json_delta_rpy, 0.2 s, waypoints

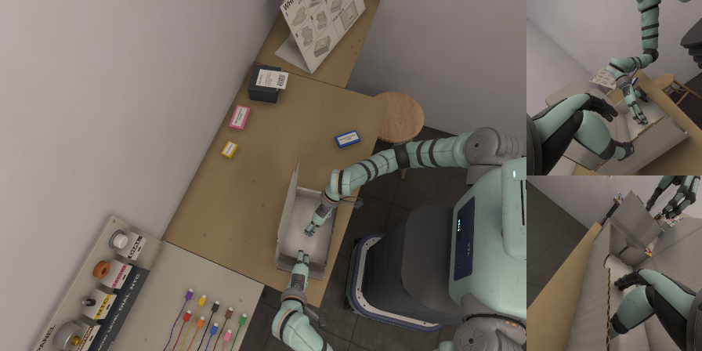R 447 -30 834, 0 1 -100, 49 87 1, 81, tips 13 -11 103, 17 89 104, 3 90 105. L 473 143 968, 2 -35 -94, -10 93 -35, 49, tips 13 -10 104, 18 -71 105, 4 -72 105. Base. Camera 479 263 1977, 16 -34 -93, -97 -25 -8

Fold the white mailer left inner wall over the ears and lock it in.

{"right": {"position": {"x": 0.5, "y": -0.3, "z": -8.3}, "rotation": {"roll": -1.6, "pitch": 1.4, "yaw": 0.2}, "thumb": {"thumb_x": -0.1, "thumb_y": 0.1, "thumb_z": 0.6}, "index": {"index_x": -0.1, "index_y": 0.3, "index_z": 0.4}, "middle": {"middle_x": 0.8, "middle_y": 4.3, "middle_z": -0.1}}, "left": {"position": {"x": 2.3, "y": 47.5, "z": -3.4}, "rotation": {"roll": 0.7, "pitch": 0.5, "yaw": -0.2}, "grip": 0.63, "thumb": {"thumb_x": 0.0, "thumb_y": 2.1, "thumb_z": 1.0}, "index": {"index_x": 0.3, "index_y": -0.2, "index_z": 0.0}, "middle": {"middle_x": 0.0, "middle_y": -0.2, "middle_z": 0.0}}, "base": {"forward": 0.1, "left": 0.0, "turn_left": 0.0}}
